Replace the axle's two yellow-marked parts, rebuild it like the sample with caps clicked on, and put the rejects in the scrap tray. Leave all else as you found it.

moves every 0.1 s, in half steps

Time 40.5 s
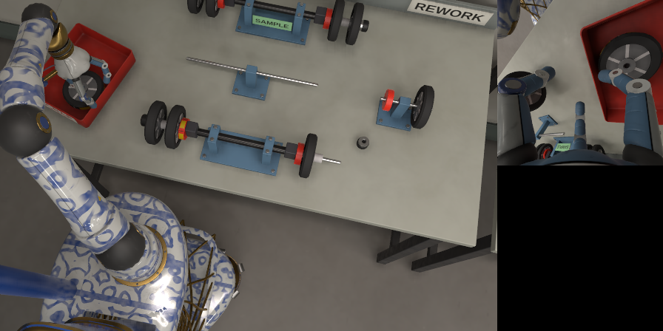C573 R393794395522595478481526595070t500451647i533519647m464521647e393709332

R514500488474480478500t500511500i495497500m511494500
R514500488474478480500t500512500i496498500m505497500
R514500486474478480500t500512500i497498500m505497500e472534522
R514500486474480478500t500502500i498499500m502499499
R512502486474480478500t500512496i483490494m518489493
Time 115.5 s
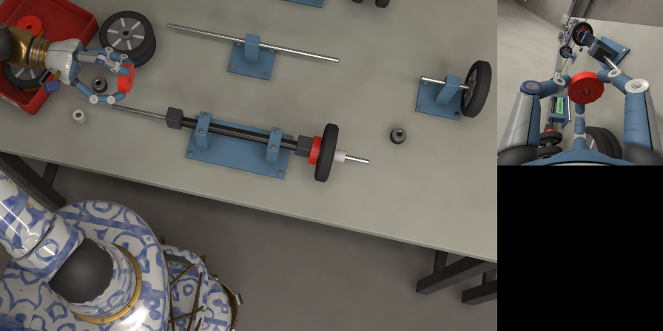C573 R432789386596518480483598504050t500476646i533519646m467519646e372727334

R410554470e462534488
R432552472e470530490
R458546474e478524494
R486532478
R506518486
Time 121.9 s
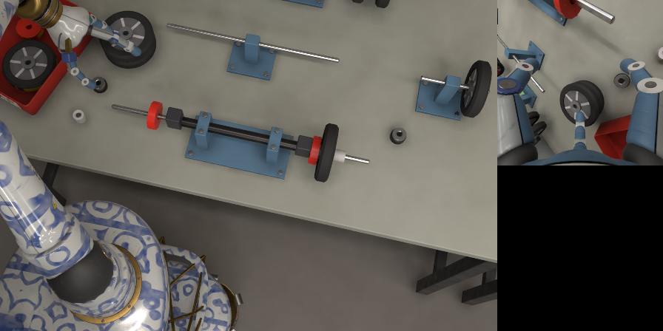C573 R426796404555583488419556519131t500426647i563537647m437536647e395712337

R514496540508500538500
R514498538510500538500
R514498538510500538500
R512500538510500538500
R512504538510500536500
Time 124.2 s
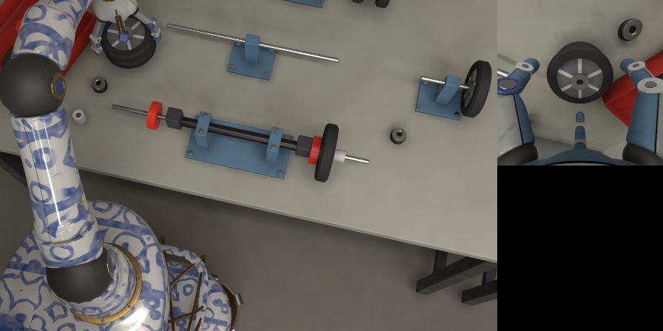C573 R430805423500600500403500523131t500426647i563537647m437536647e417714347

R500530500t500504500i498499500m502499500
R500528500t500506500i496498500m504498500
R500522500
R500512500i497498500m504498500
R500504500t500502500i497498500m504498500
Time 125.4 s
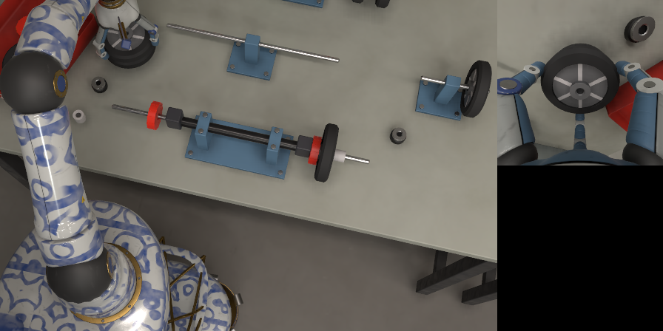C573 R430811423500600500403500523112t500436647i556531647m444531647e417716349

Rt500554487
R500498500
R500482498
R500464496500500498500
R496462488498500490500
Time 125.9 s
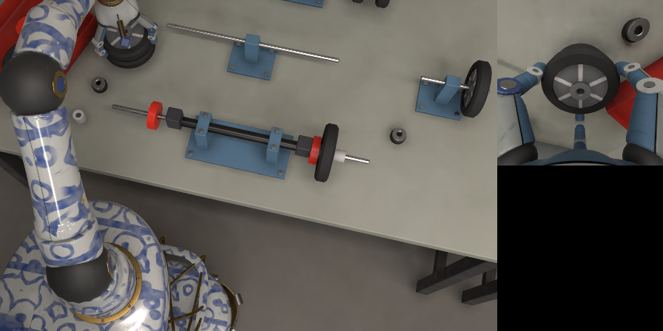C573 R430807423500600500403500523111t500438647i555532647m445531647e417715347

R492468478496500482500
R488478470494500472500
R486484466492500466500
R486490466490500462500
R486494466490500462500e438508488
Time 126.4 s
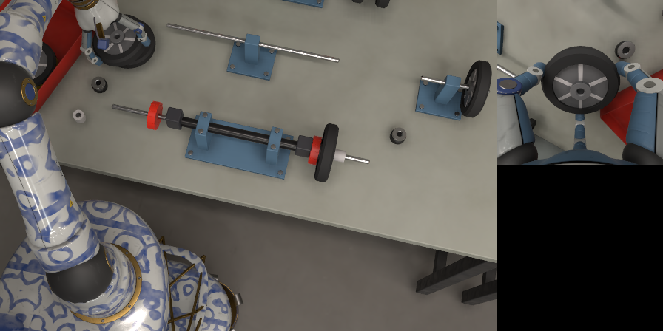C573 R428802415526596495406526522111t500438647i555532647m445531647e407712342

R484498466490500462500
R484498464490500460500
R486498464490500460500
R484500464490500462500
R484502464490500462500
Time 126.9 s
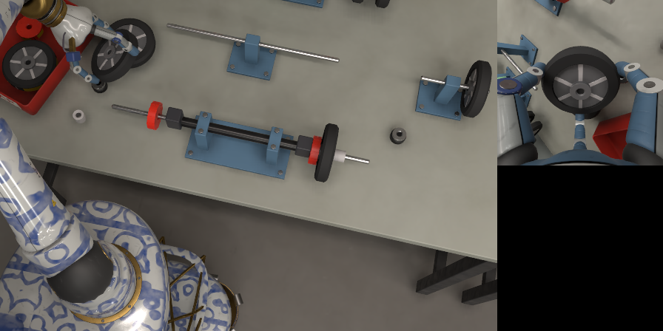C573 R425801405558581488421559518111t500438647i555532647m445531647e391716339

R484502464490500462500
R482502466490502462500
R484504466490502462500
R484506466490500460500
R484506464490500462500
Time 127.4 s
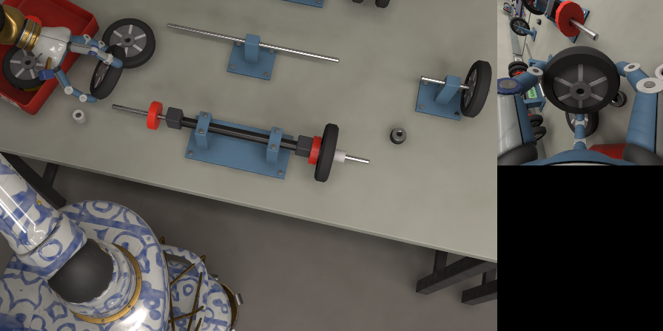C573 R421801396582554482448584512111t500438647i555532647m445531647e377725337

R484506464490500462500e448550494
R486506466490500462500e448556494
R484508466490500462500
R486508466490502464500
R490510464492502468500
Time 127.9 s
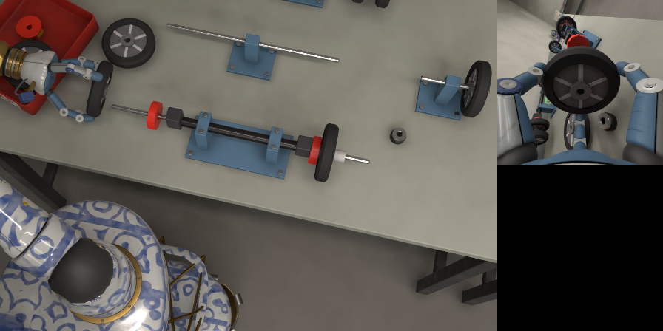C573 R418802386596520478480598504111t500438647i555532647m445531647e364739335

R494510466494500472500m566464472
R506510472496500480500
R514506480496500490500
R512502488
R504500496
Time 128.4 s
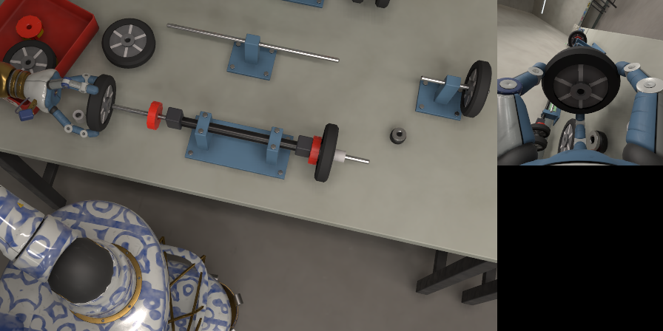C573 R419804379597504478496600501111t500438647i556532647m445532647e360745334

hold
hold
R506498498500500498500
R512496496
R514498496
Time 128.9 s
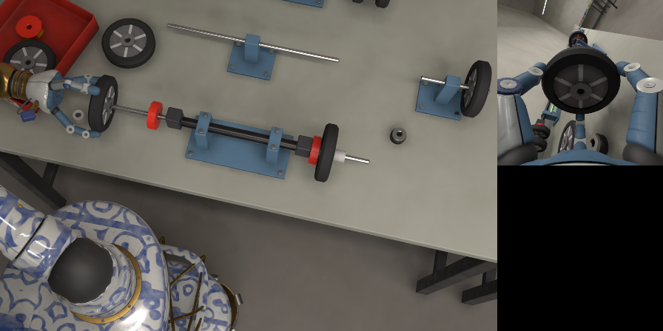C573 R420803379597503478497600500111t500438647i556532647m445532647e360745334

R514500496
R510500498
hold
hold
hold
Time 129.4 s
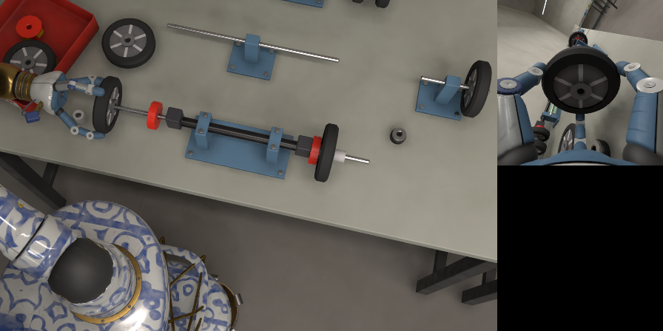C573 R422803378597503478497600501111t500438647i556532647m445532647e361744334

R518500496
R538500490
R554500488500500498500
R560500486e504496504
R562500486e506496504
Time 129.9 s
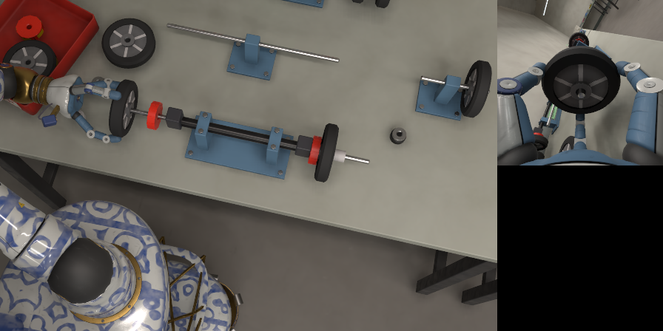C573 R431803376597502478498600500111t500438647i556532647m445532647e362743335

R560500486
R554500488
R542500490500500500500
R528500494500500498500
R518502496498500496500t500541494i446471485m553470485
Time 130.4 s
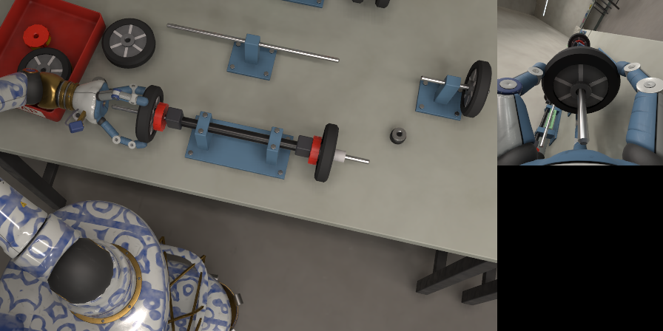C573 R445803373597502478498600501111t500438647i556532647m445532647e364742336

R508502498498500496500t500514500i480489500m519489500
Rt500499500i501500500m500500501
Rt500499500i501500500m499501500
Rt500498500i501500501
Rt500498500i501500501m499500500
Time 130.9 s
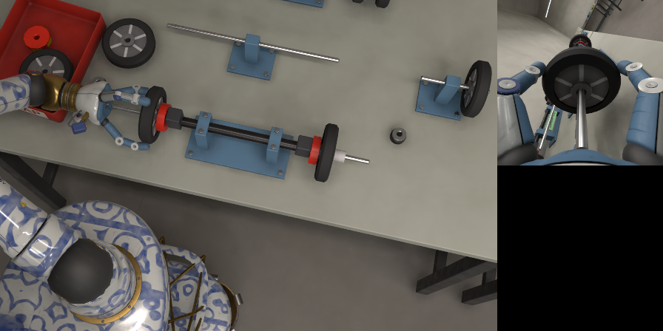C573 R446803373597500478500600500117t500436647i559534646m442534647e364743337

Rt500493499i504502500m496502500
Rt500491500i507504500m492504500
Rt500493500
R502502500t500498500i502502500m498501500
Ri498499500m502499500
Ri496498500m503498500
hold
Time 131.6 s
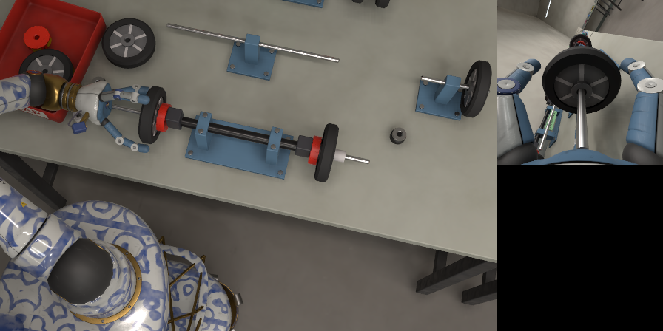C573 R446803373597500478500600500128t500428646i562536647m438536647e364743337

hold
R490500502500500502500
R476500506500500506500
R452502512
R434500516
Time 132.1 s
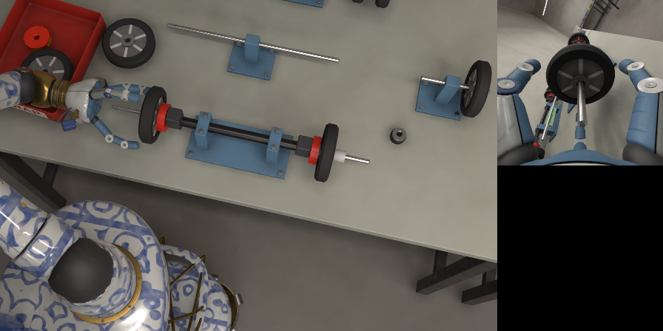C573 R439803375597502478498600500127t500428646i562536647m438536647e364741336

R428498518502500500500
R428500518502500502500t500502500i498499500m502499500e484512490
R444500514502500506500t500508500i493496500m507496500
R462500508502500512500t500511500i490494500m510494500
R476500506504500518500t500510500i490494500m510494500
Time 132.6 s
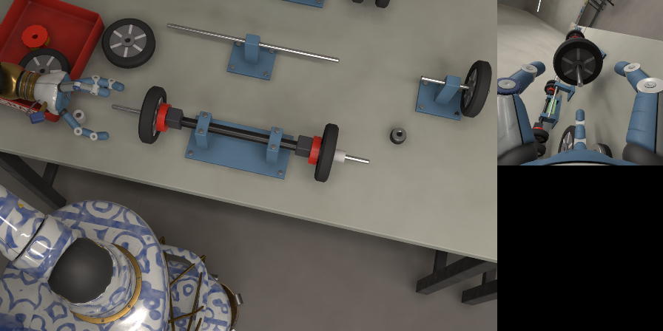C573 R424804378597509478491600502110t500437646i554531647m446532647e361742333

R482500504506500524500t500507500i490494500m510494500
R484500502506500528500t500505500i490494500m510494500
R488500500508500530500t500505500i490494500m510494500
R490500500508500530500t500506500i490494500m510494500
R488502500506500530500t500508500i490494500m510494500
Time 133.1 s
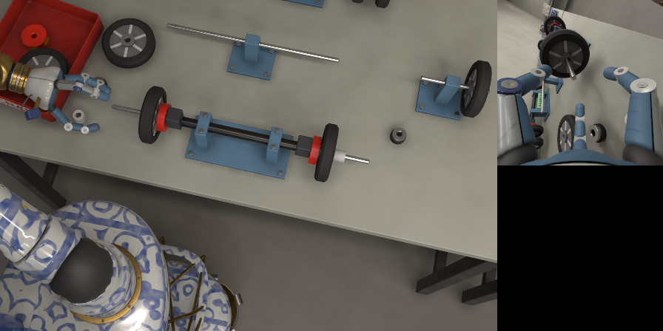C573 R420805378591536480465593508083t500446646i540523647m460523647e367729330

R488502500506500530500t500509500i490494500m510494500
R490502500508502530500t500509500i489494500m510494500
R490502500508502530500t500511500i489494500m511494500
R490502498506500530500t500512500i489494500m511494500
R490500498506500528500t500512500i495497500m505497500
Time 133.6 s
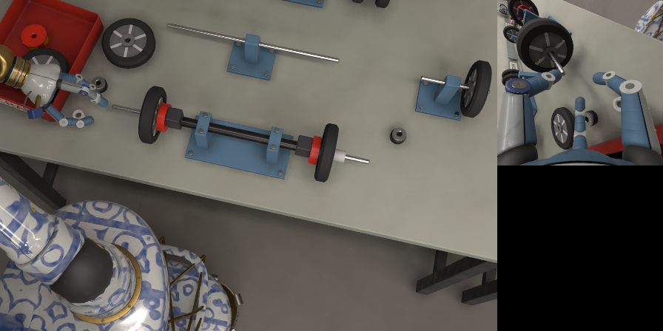C573 R416806378578560482441580513049t500462646i525515647m474515647e376717327

R488500500508500530500t500512500i496497500m505497500
R488500502508500530500i499499499m501499499e534466482
R490502498506500530500t500510497i483491493m517490493
R488502500506500530500t500501500i499500500m501499500
R490500500508500530500t500503499i496498499m503498499
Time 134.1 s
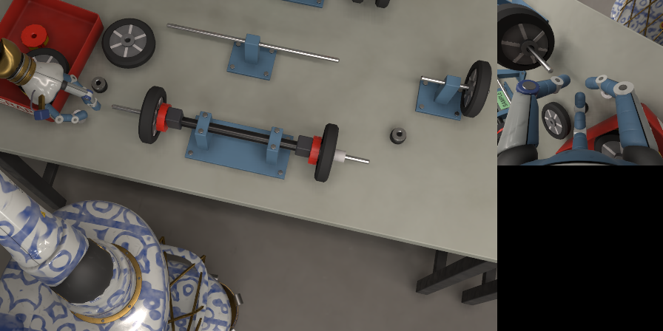C573 R412807378558580487422560518028t500473645i517510644m483509644e386708323

R490500500508500530500t500515495i486492493m514492493
R490500498506500530500t500501501i504502502m496503502
R490500500506500528500
R488500500508500530500i512507505m488507505
R488500500508500530500
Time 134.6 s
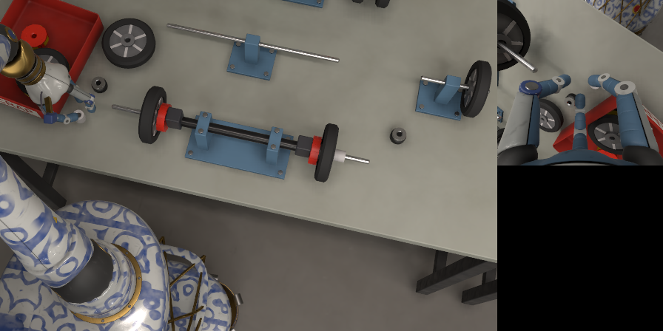C573 R409807378534594493409535521033t500475646i521512647m479512646e397701319

R490500500506500530500
R490504500506500530500
R490506500506500530500
R492506500508500530500
R494510498508500528500
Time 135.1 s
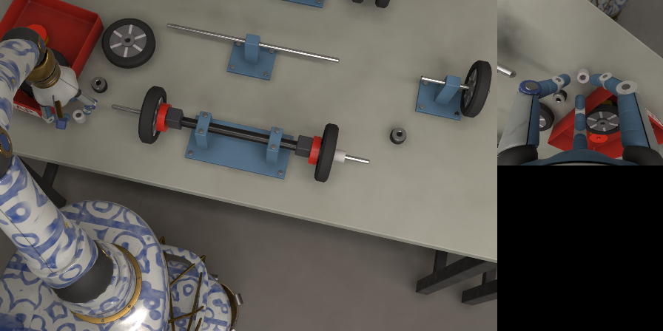C573 R405809379507600499403507522036t500474647i522513647m478513647e407697316

R496514498506500522500
R498516500502500516500
R500510500
hold
R500500500
hold
R500502500
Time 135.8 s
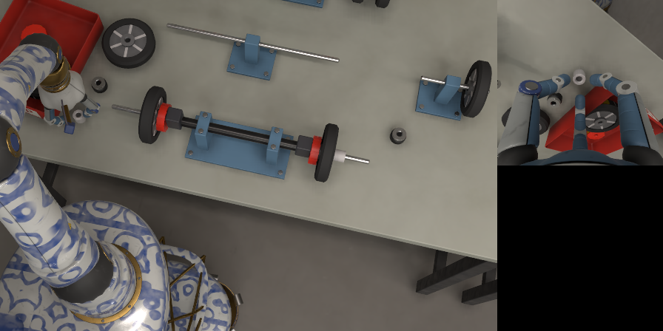C573 R405812379498600500403498522036t500474647i522513647m478513647e410696316

R500510500502500502500
R502520502
R504526502500500500500
R502528500t500503500i497498500m503498500
R500526500t500505500i495497500m504497500
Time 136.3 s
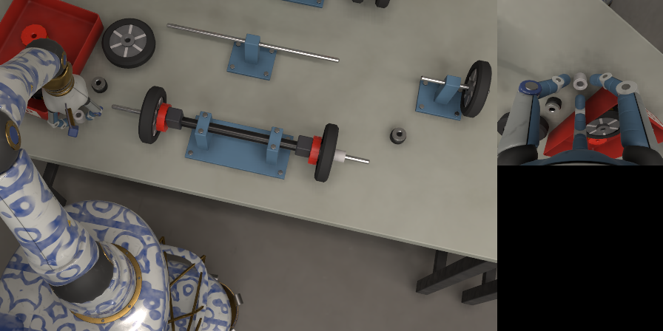C573 R405817379497600501403497522035t500475647i522513647m478513647e409698320

R500520500t500505500m505497500
R500510500t500505500i495497500m505497500
Rt500505500i495497500m505498500
Rt500505500i495497500m505497500
R500500500t500505500i497498500m503499500
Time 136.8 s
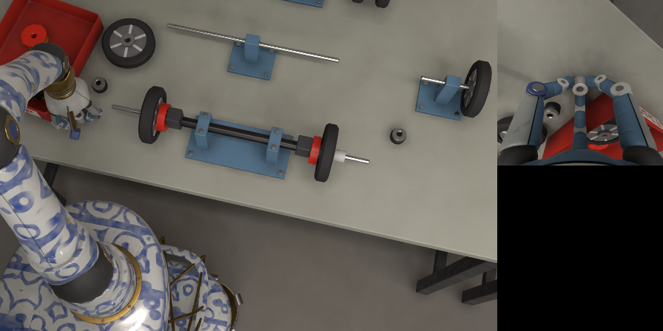C573 R405820379497600501403497522021t500482647i516509648m484509647e408699321

Rt500505498i492495496m508495496
R500502500t500511494i484491490m515491491
Rt500515491i478487485m521487486
Ri479488487m520488487
Ri480489488m520489488
